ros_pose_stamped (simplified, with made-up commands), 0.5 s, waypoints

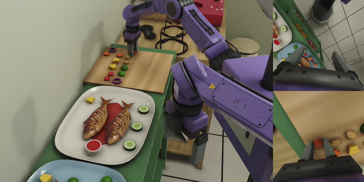R 321 -746 26, 0 0 -100, 61 80 0, 35. L 370 140 266, 0 0 -100, -37 93 0, 94. Base. Camera 589 638 844, -16 -78 -61, -98 21 0
right_pose: {position: {x: 0.3215, y: -0.7459, z: 0.0261}, orientation: {x: 0.320, y: 0.947, z: -0.001, w: 0.001}}
right_gripper: {position: 0.0352}
left_pose: {position: {x: 0.3695, y: 0.1396, z: 0.2657}, orientation: {x: -0.191, y: 0.982, z: 0.002, w: 0.001}}
left_gripper: {position: 0.0940}
base: {forward: 0.0000, left: 0.0000, turn_left: 0.000}

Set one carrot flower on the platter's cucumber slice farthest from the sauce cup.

right_pose: {position: {x: 0.3213, y: -0.7456, z: 0.0268}, orientation: {x: 0.320, y: 0.947, z: -0.001, w: 0.001}}
right_gripper: {position: 0.0273}
left_pose: {position: {x: 0.3698, y: 0.1395, z: 0.2657}, orientation: {x: -0.191, y: 0.982, z: 0.002, w: 0.001}}
